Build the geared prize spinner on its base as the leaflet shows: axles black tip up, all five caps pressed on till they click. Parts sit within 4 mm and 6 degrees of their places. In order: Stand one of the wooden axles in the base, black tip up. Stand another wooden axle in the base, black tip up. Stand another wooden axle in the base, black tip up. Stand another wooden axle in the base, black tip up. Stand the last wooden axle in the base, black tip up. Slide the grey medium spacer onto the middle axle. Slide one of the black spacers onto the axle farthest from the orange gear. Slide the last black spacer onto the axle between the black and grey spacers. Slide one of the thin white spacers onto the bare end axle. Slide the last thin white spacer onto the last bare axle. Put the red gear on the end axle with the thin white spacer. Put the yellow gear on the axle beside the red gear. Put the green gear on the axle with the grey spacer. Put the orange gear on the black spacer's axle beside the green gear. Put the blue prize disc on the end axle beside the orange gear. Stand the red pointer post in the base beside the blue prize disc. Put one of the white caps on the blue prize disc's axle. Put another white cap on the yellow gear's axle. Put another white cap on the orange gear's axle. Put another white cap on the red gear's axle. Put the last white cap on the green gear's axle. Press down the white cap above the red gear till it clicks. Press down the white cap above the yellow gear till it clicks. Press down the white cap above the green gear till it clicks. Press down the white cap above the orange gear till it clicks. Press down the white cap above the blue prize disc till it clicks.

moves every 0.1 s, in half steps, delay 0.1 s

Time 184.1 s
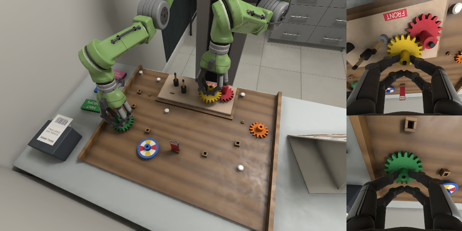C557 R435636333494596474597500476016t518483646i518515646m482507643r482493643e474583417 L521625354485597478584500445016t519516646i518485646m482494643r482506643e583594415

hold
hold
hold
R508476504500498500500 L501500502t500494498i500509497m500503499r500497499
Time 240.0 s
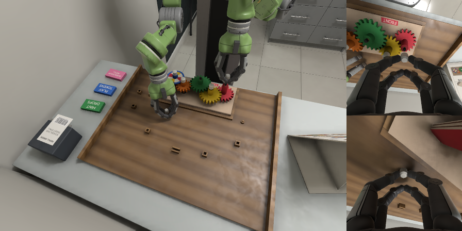C557 R480641343507597475596500528013t518485646i518514646m482505646r482494646e489599432 L537612356494597474598500480013t519514646i518485646m482494646r482505647e589586420

L500528503
L500524503
L500518503
L501514502
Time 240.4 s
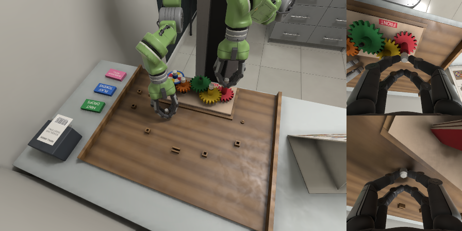C557 R480641343507597475596500528013t518485646i518514646m482505646r482494646e489599432 L537618356496597476598500480013t519514646i518485646m482494646r482505647e589588421

L501510502
L501506502
L501504502
hold
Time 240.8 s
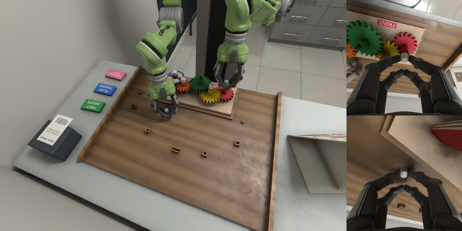C557 R480641343507597475596500528013t518485646i518514646m482505646r482494646e489599432 L537620356495597476598500480013t519514646i518485646m482494646r482505647e589590421

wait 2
Lt500496499i500506498m500507497r500493497
R501494502 L501496502t500499500i500501500m500501500r500499500
R506474505 Lt500501500i500499500m500499500r500501500
R518450514 Lt500502500i500498500m500498500r500502500
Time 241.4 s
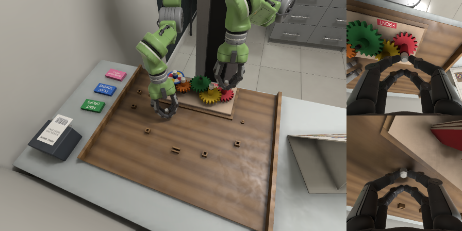C557 R480641343507597475596500528013t518485646i518514646m482505646r482494646e489599432 L537620356495597476598500480015t519515646i518485646m482493647r482506647e589590421

R548430534500498500500 Li500498499m500498499r500502499
R579420551500496500500 L501496502t500503500i500497500m500498500r500502500
R601418564502496499500 L506478495500504500500t500508500i500492500m500488500r500512500
R607422569502496499500 L515460484498510501500t500510500i500491501m500484500r500517500
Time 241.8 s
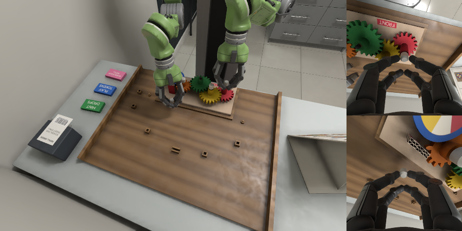C557 R489628349507596475596501529013t518485646i518514646m482505646r482494646e492596436 L537620356496597476598500480019t519518646i518482646m482491647r482508647e589590421

R603432567502496499500 L528450461498520501500t500506501i500494501
R593444560502496499500 L539454445498524501500t500501500i500498500
R571466544e504484519 L539474448498520501500t500499500
R547486529e501494512 L527496462497512500500
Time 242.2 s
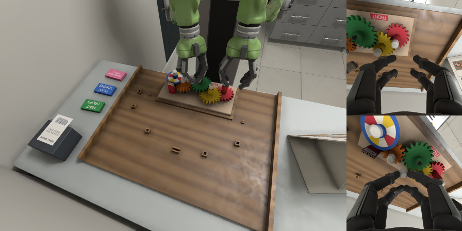C557 R510614362507596475595501531013t518485646i518514646m482505646r482494646e495591444 L542611349492597476595500469035t519526647i518475647m482476647r482524647e587586419

R525496516502498499500e499498506 L513504480
R509498508502498499500
L501498502500500500500
hold
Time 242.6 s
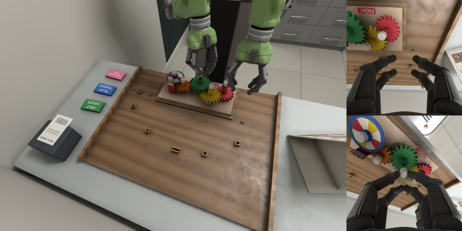C557 R516612366508597475595501532013t518485646i518514646m482505646r482494646e495590446 L545610343490597476593500464034t519525646i518475646m482475647r482525647e586585418

hold
R500500500
hold
hold
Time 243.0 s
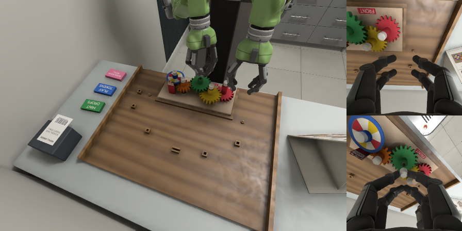C557 R516612366508597476595500532013t518485646i518514646m482505646r482494646e495590446 L546610343490597476593500464034t519525646i518475646m482475647r482525647e586585418

hold
R501512502
R502524503
R502528503
R501522502
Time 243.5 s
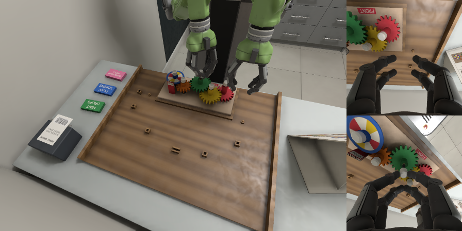C557 R516614366508597476595500532013t518485646i518514646m482505646r482494646e495591446 L546610343490597476593500464034t519525646i518475646m482475647r482525647e586585418

R500518500
R500514503
R500512503
R500508503
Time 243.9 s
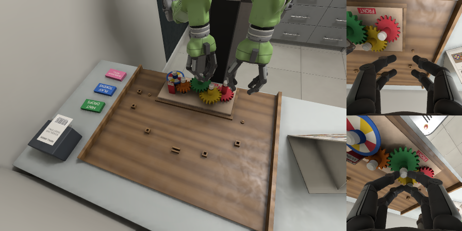C557 R516618366508597476595500532013t518485646i518514646m482505646r482494646e495593447 L546610343490597476593500464034t519525646i518475646m482475647r482525647e586585418

R501504502
hold
hold
hold
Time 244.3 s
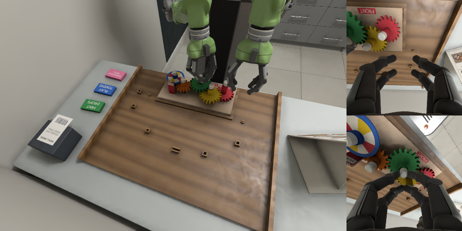C557 R516620366508597476595500532013t518485646i518514646m482505646r482494646e495594448 L546610343490597476593500464034t519525646i518475646m482475647r482525647e586585418

R498498501t500504498i500493497m500494497r500506497 Lt500495500i500504500m500505500r500495500
Rt500499500i500499500m500499500r500501500
R501498502i500501500m500501500r500499500 Lt500495500i500504500m500505500r500495500
R501498502t500499500i500502500m500502500r500498500 L498500504500502500500t500495500i500504500m500505500r500495500
Rt500499500i500502500r500498500 L490498513502510499500t500496500i500504500m500505500r500495500
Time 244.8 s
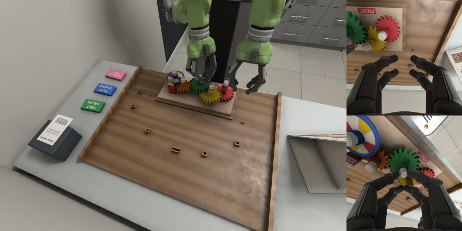C557 R516620366508597476595500532016t518483646i518515646m482506647r482492647e495594448 L545610343490597476593500464025t519520646i518479646m482480647r482520647e586585418

R497496502t500497500i500503500m500503500r500497500 L481498524503522498500t500496500i500504500m500505500r500495500
R487480502500502500500t500492500i500508500m500513500r500487500 L472504536505544496500t500496500i500504500m500505500r500495500
R471462502500508500500t500491500i500509500m500517500r500485500 L465512544506560495500t500496500i500504500m500505500r500495500
R434452499500518500500t500495500 L464516545506562495500t500496500i500504500m500505500r500495500
